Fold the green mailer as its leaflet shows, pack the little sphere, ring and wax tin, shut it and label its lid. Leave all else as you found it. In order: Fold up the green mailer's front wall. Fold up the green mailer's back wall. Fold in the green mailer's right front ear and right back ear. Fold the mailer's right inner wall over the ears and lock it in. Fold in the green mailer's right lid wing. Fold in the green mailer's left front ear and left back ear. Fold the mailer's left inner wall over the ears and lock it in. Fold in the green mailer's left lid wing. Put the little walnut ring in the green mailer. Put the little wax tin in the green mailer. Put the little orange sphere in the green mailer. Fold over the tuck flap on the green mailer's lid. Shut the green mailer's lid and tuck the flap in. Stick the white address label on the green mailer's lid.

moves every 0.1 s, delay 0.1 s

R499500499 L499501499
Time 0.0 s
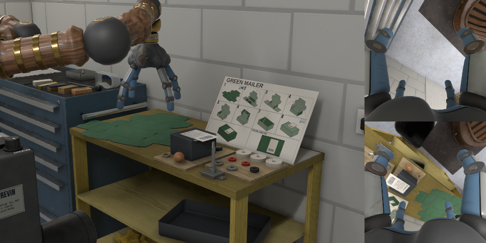C516 R474591625500600500439500580195t500390679i609500679m500609679r391500679e455535522 L273598745500600500561500420196t500610679i610500679m500390679r390500679e358548689

R499499499 L499499499
R499494499e500493504 L500493499e501492499
R499487499e500485504 L500486500e501485499
R499480499e500479504 L499481499e501480499
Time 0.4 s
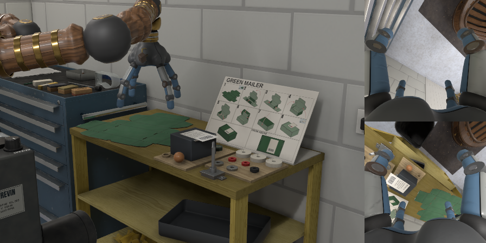C516 R474589625500600500439500580195t500390679i609500679m500609679r391500679e455534522 L273596745500600500561500420196t500610679i610500679m500390679r390500679e358547689

R499476499e500477504 L498477499e501477499
R499472499e499475505 L499472499e500473499
R499478499e500480504 L499478499e501479499
R499481499e500481504 L499481499e501481499
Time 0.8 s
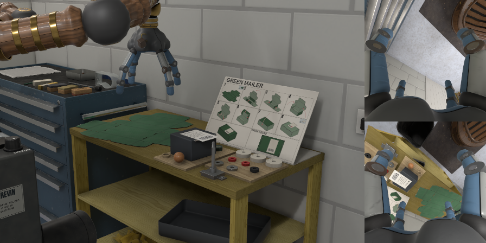C516 R474578625500600500439500580195t500390679i609500679m500609679r391500679e455524523 L273585745500600500561500420196t500610679i610500679m500390679r390500679e358536689

R499481500e500480504 L499481500e501479499
R499480499e500479504 L499480499e501479499
R499479499e500479504 L499480499e501479499
R499479499e500478504 L499479499e501478498
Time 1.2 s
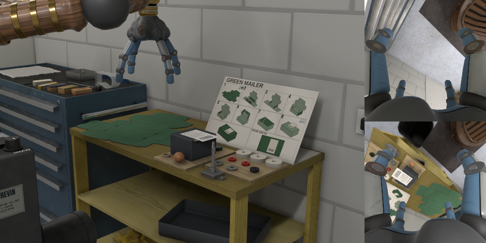C516 R474569625500600500439500580195t500390679i609500679m500609679r391500679e455515523 L273576745500600500561500420196t500610679i610500679m500390679r390500679e358528689

R499480499e500479504 L499480499e501479498
R499481499e500480504 L499481499e501480498
R499482499e500481504 L499482499e501481499
R499484499e500481504 L499485499e501482498
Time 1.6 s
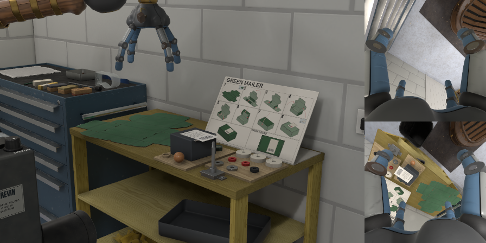C516 R474560625500600500439500580195t500390679i609500679m500609679r391500679e455506523 L273567745500600500561500420196t500610679i610500679m500390679r390500679e358519689

R499489499e500484504 L499490499e502485498
hold
hold
hold
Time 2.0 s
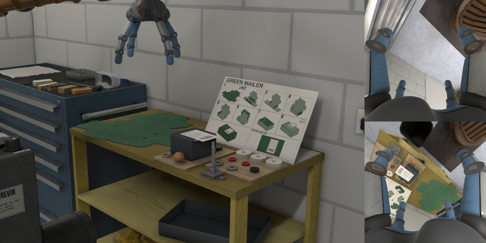C516 R474557625500600500439500580195t500390679i609500679m500609679r391500679e455500522 L273564745500600500561500420196t500610679i610500679m500390679r390500679e358513689

L500499500
R499499499
hold
B504500500
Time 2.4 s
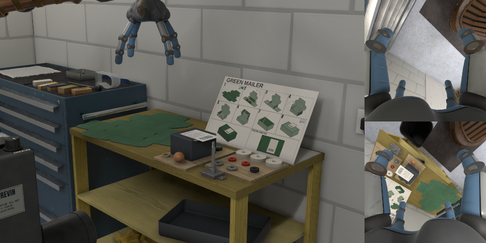C516 R474556625500600500439500580195t500390679i609500679m500609679r391500679e455500522 L273563745500600500561500420196t500610679i610500679m500390679r390500679e358513689

B511500501
B519500501
B527500502
B533500502
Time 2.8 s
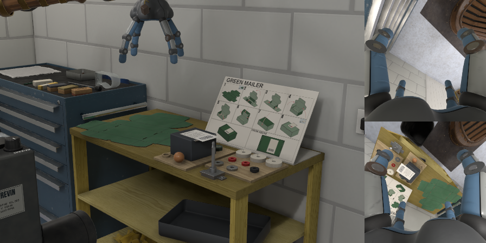C516 R478556628500600500439500579195t500390679i609500679m500609679r391500679e458500526 L277563748500600500561500421196t500610679i610500679m500390679r390500679e361513692

B536500502
B537500502
B538500503
B537500503
